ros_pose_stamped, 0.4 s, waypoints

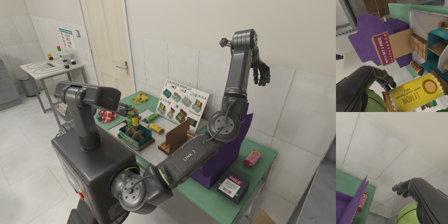R 601 -259 1381, 0 0 -100, 98 -19 0, 96, tips 15 -12 123, 21 106 124, 4 106 125, -13 107 122, -28 104 102. L 451 374 1055, 91 -3 -41, 5 100 3, 49, tips 16 -14 125, 24 -79 125, 6 -77 125, -10 -43 56, -22 -42 51. Base. Camera -154 -540 1732, 60 60 -54, 69 -72 -2
right_pose: {position: {x: 0.6009, y: -0.2588, z: 1.3809}, orientation: {x: 0.772, y: 0.636, z: 0.001, w: 0.001}}
right_gripper: {position: 0.0960}
right_thumb: {thumb_x: 0.0150, thumb_y: -0.0120, thumb_z: 0.1231}
right_index: {index_x: 0.0211, index_y: 0.1056, index_z: 0.1242}
right_middle: {middle_x: 0.0039, middle_y: 0.1063, middle_z: 0.1253}
right_ring: {ring_x: -0.0125, ring_y: 0.1067, ring_z: 0.1216}
right_little: {little_x: -0.0282, little_y: 0.1044, little_z: 0.1022}
left_pose: {position: {x: 0.4511, y: 0.3741, z: 1.0554}, orientation: {x: 0.027, y: 0.840, z: -0.001, w: 0.542}}
left_gripper: {position: 0.0490}
left_thumb: {thumb_x: 0.0164, thumb_y: -0.0141, thumb_z: 0.1246}
left_index: {index_x: 0.0239, index_y: -0.0789, index_z: 0.1254}
left_middle: {middle_x: 0.0065, middle_y: -0.0773, middle_z: 0.1252}
left_ring: {ring_x: -0.0102, ring_y: -0.0426, ring_z: 0.0560}
left_little: {little_x: -0.0219, little_y: -0.0417, little_z: 0.0506}
base: {forward: 0.0000, left: 0.0000, turn_left: 0.000}

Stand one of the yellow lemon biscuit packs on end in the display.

right_pose: {position: {x: 0.6009, y: -0.2586, z: 1.3808}, orientation: {x: 0.772, y: 0.636, z: 0.001, w: 0.000}}
left_pose: {position: {x: 0.4574, y: 0.3741, z: 1.0161}, orientation: {x: 0.012, y: 0.841, z: 0.010, w: 0.540}}
left_gripper: {position: 0.0344}
left_thumb: {thumb_x: 0.0182, thumb_y: -0.0443, thumb_z: 0.1175}
left_index: {index_x: 0.0228, index_y: -0.0635, index_z: 0.1225}
left_middle: {middle_x: 0.0063, middle_y: -0.0631, middle_z: 0.1211}
left_ring: {ring_x: -0.0103, ring_y: -0.0430, ring_z: 0.0560}
left_little: {little_x: -0.0212, little_y: -0.0409, little_z: 0.0510}
base: {forward: 0.0000, left: -0.0001, turn_left: 0.000}
